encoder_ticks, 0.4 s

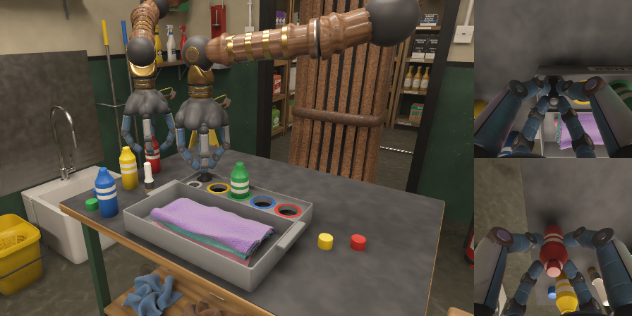R joints 66 71 -115 103 64 -72 1, 590 -359 87, 0 0 -100, 71 70 0, 51, tips 0 -34 179, 35 0 179, 0 36 179, -37 0 179. L joints 8 59 -93 80 60 -82 29, 613 -130 91, 0 0 -100, -70 71 0, 18, tips 0 20 179, 19 0 181, 0 -17 179, -18 0 180. Torso joints 504. Base. Camera 1231 398 428, -77 -52 -37, -56 83 0
2796,2854,744,3216,2780,1234,2055,51,0,-34,179,35,0,179,0,36,179,-37,0,179,2144,2720,993,2962,2726,1111,2381,18,0,20,179,19,0,181,0,-17,179,-18,0,180,504,0,0,2048

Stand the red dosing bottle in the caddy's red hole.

2796,2854,744,3216,2780,1234,2055,36,0,-26,179,29,0,179,0,28,179,-30,0,179,2144,2720,993,2962,2726,1111,2381,40,0,29,179,31,0,180,0,-29,179,-30,0,179,504,0,0,2048
